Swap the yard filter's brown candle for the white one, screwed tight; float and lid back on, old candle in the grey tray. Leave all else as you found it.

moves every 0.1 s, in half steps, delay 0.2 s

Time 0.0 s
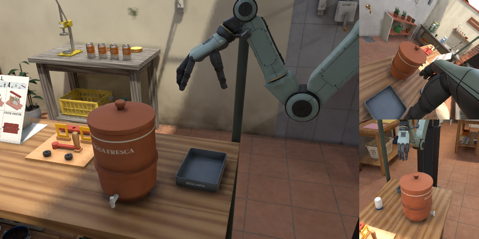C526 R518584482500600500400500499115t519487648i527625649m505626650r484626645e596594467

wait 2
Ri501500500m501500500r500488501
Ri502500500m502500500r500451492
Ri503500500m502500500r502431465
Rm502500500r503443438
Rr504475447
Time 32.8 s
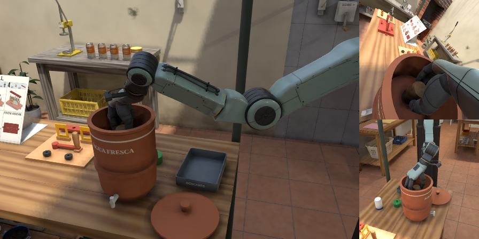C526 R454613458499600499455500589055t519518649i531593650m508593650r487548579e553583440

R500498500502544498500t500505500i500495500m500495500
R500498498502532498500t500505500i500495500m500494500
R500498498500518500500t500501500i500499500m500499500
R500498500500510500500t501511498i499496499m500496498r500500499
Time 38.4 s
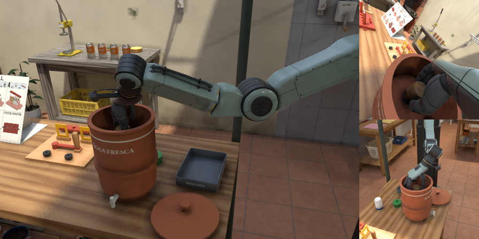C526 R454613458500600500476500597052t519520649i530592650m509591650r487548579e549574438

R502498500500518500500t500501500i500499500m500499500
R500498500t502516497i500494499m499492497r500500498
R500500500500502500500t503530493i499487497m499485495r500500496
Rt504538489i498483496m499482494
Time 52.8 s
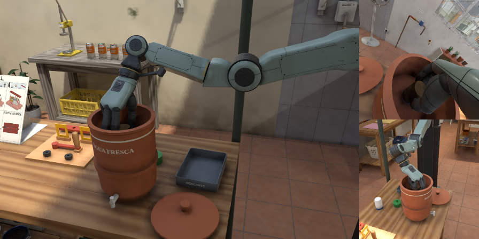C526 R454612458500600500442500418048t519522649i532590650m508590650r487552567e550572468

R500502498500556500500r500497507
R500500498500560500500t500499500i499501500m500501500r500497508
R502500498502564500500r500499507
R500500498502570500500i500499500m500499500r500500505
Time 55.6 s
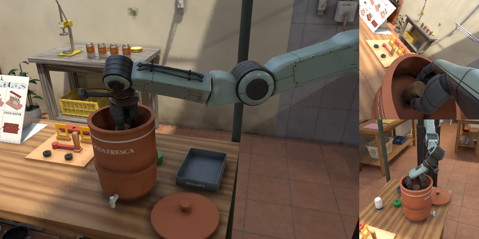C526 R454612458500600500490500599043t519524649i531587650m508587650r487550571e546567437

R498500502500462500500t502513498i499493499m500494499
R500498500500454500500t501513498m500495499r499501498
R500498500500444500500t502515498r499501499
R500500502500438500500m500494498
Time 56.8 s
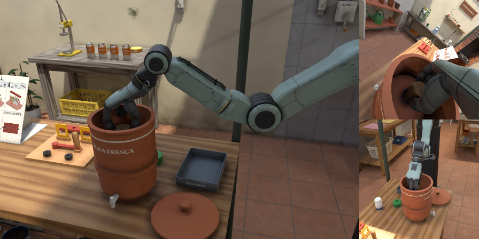C526 R454612458500600501400500508044t519523649i531587650m508586650r486551567e560595454

R500498500498422500500
R500500500496424500500t500519496
R500498502496430500500
R500498502498438500500
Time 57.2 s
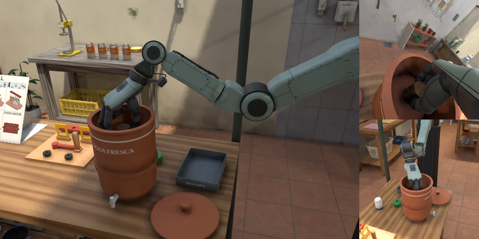C526 R454612458500600501413500450044t519523649i531587650m508586650r486551567e556587463

R500498502498446498500
R500498502498454498500
R500498500500466500500t500510498i499495499m500496499
R500498500500478500500t500501500i500499500m500499500
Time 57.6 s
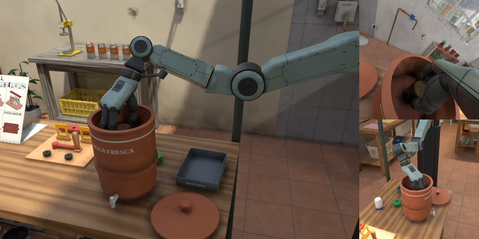C526 R454612458500600500442500419044t519523649i531587650m508586650r486551567e550572468

Rt499500500i500501500m500501500
Rt499500500
R502500502500512498500t499500500i500501500m500501500
R502500500500530500500t500499500m500501500
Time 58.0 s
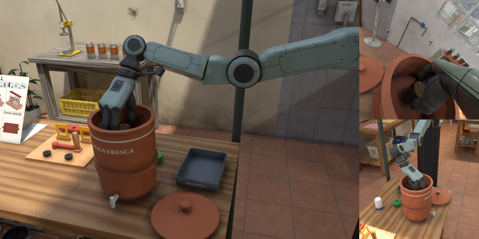C526 R454612458500600500450500413047t520522649i532589650m508588650r486551567e548566468

R502502498500544500500t500496500i500504500m500504500
R500502500500552500500i499504500m500505500r500498505
R500500500500556500500t500498500r500499506
R500500498500560500500r501499506
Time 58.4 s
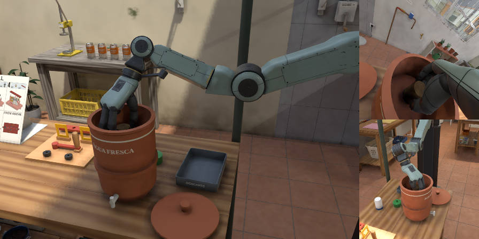C526 R454612458500600500426500433054t519519649i532593650m508592650r486551569e553580466

R500502498500566500500t500501500r501499507
R500502498500572500500
R500500498502574500500r500499504
R500500498502576500500
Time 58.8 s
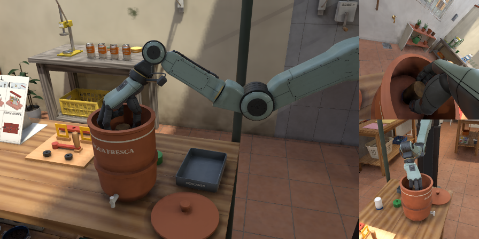C526 R454612458500600499402500478055t519519649i531593650m508594650r487549578e559592459

R500502498502578498500
R500500498502578498500
R500500498502578500500
R500500500502576500500
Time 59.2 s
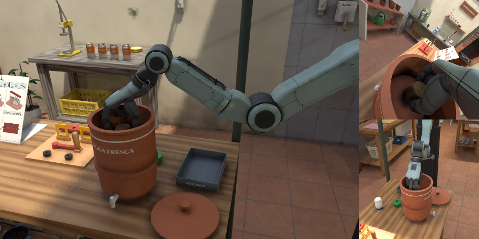C526 R454612458500600499407500537055t519519649i531593650m508594650r487548579e560595450

R500500500502576498500
R500500498502574498500
R498500498502568498500
R500500498502560498500
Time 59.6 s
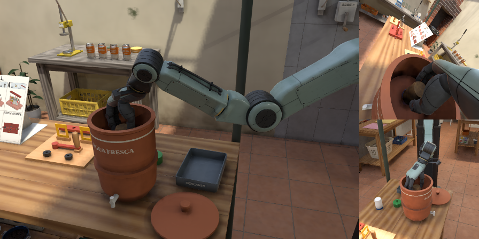C526 R454612458499600499443500582055t519519649i531593650m508594650r487548579e555587441

R500498498502552498500t500503500i500496500m500497500
R500498500502544498500t500507500i500493500m500493500
R502498500500532498500t500505500m500494500
R502500500500520500500t500499500i500494500m500495500
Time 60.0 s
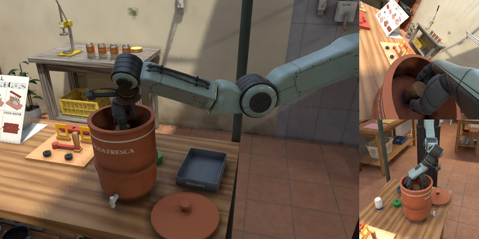C526 R454612458500600500481500598049t519521649i531590650m508590650r487548579e548571437

R500500500500512500500t501505499i500497499m500497499
Rt502521496i499491498m500491497r500500498
Rt504536490i498485496m500485494r500500496
Rt505540488i498481496m499482494
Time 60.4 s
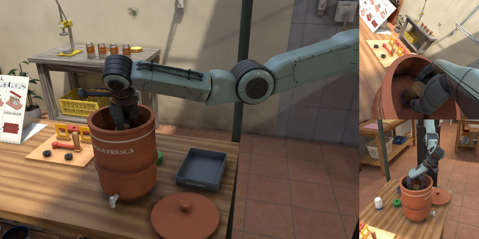C526 R454612458500600500492500600044t519523649i531586650m508587650r487548579e546565437

Rt505540488i498480495m499481494r500500496
R500498500500496500500r500500497
R500498500500490500500i497480495r500500497
R500498500500478500500t504538488r500501497
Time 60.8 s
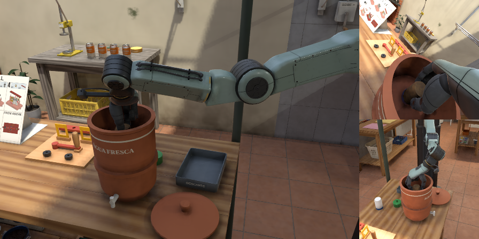C526 R454612458500600500490500600042t519524649i532586650m508587650r487548573e546566437

R500500500500466500500t504537489i497481495m500482494r500501497
R500498500500456500500t504536489i498482495m500483494r500501497
R500498502500446500500t504535490
R500498502500440500500t503534490i498482496r500501498
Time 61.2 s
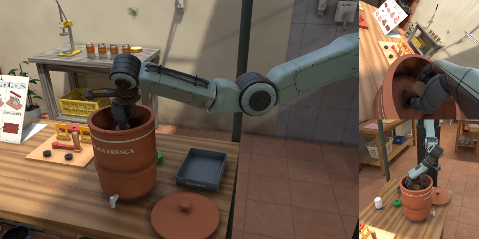C526 R454612458500600500466500594043t519524649i531586650m508587650r487549570e551578438

R500498502500436500500i498483496m500484495r500502499
R500498500500428500500r500502499
R500498502500424502500
R500500502498422502500
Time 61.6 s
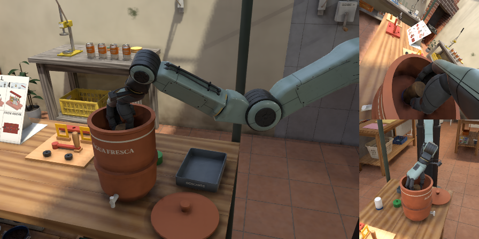C526 R454612458501600501425500566043t519524649i531586650m508587650r487551568e557591444

R500500502498422500500t503533491
R500498502498422500500
R500498502498422500500
R500498502498422500500
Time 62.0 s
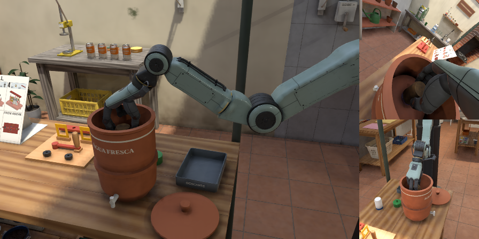C526 R454612458500600501401500511043t519524649i531586650m508587650r487552568e560595453

R500500502498424500500
R500498502498428500500
R500498500498432498500
R500496502498442498500
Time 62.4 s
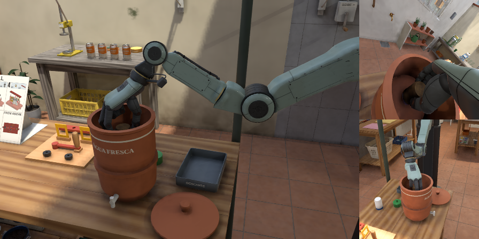C526 R454612458500600501411500454043t520524649i531586650m508587650r487552568e557588462

R500492500498454500500
R500490500498466500500
R502490500498478500500t502532491i498484496m499485495
R502492500498488500500
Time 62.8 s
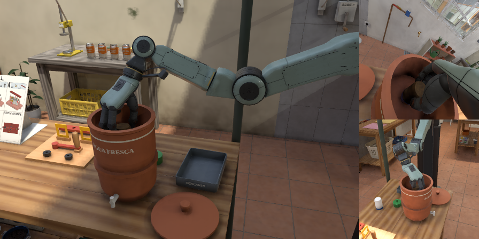C526 R454611458500600501434500425043t520524649i531586650m508587650r487552568e551576467

R500496500
Rt502533491
hold
hold
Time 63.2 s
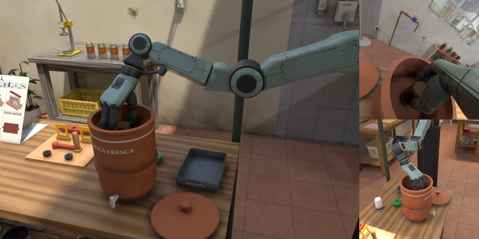C526 R454610458500600500438500421043t519524649i531586650m508587650r487552568e550574467

R502472500500504500500
R502440500500508500500
R506412500502516502500
R514402501502522504500
R522406504499524508500
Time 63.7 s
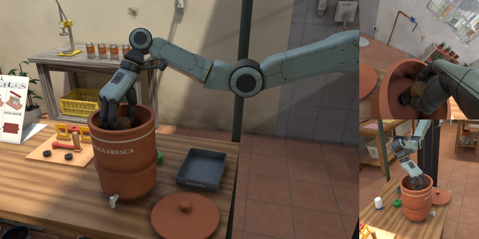C526 R454601458499600500434499425042t518525649i532586650m507587650r487552568e550573467

R527418508499522512500
R535428511499520514500
R547440513499518514500t504531491
R557448516499518514500
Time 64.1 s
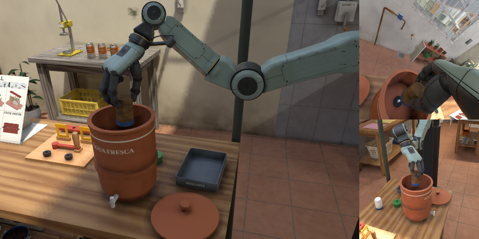C526 R459581459491600501422493437042t518525649i532586650m507587650r487552568e552578467

R565462519499518514500
R571480521499518512500t504532491i497483496
R574494523497518512500
R582506526497520512500
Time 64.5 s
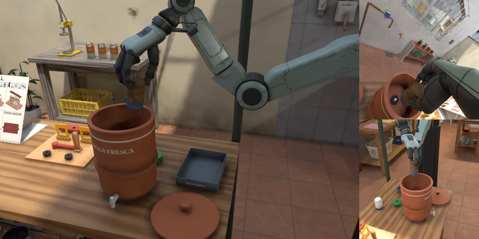C526 R471571463479598502416483449042t518525648i532586650m507587650r487552568e559589469

R592520529497522510500
R594536529498522506500
R592548529496524502500
R584562526494524498500
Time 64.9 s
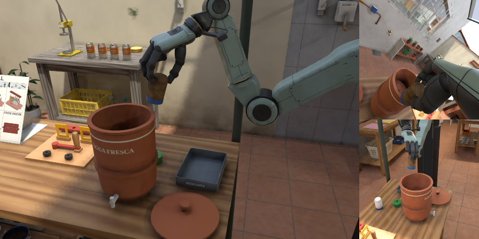C526 R490573469470595504411473464042t518525649i531586650m507587650r487552568e572605471

R576574524494526496500
R565584521494526494500
R553590518493524491500
R543598515493524485500
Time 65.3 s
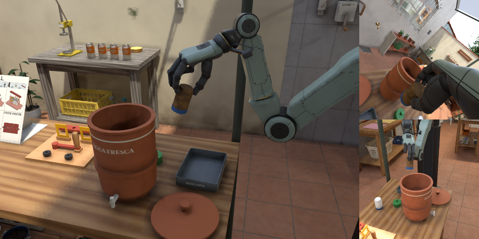C526 R508588474471595506406472483042t519525649i531586650m507587650r487552568e590620468

R533602512491526481500t503533491m501484495
R522602508491526479500
R516602505492524477500
R510596505494524477500
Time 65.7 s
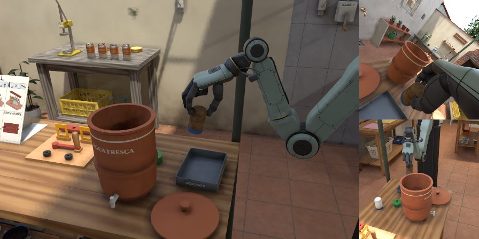C526 R517610477482598504402482503042t518525649i531586650m508587650r487552568e605629461

R504586504495522480500
R500566502497516488500
R502544500498510494500
R502522500500506498500
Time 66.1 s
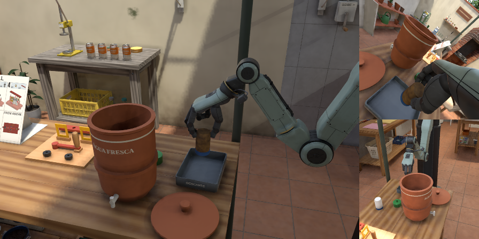C526 R519631478499600500402499521042t518525649i531586650m508587650r487552568e611632457

R500506500
hold
R500500500
Rt504532491
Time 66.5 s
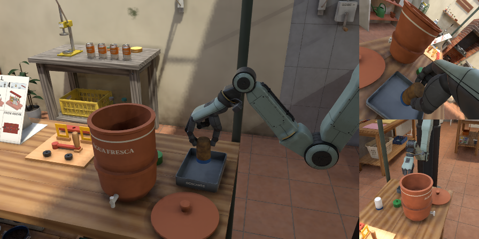C526 R520635478500600500403500525042t518525649i531586650m508587650r487552568e613633457

hold
hold
R500524500
R500548500
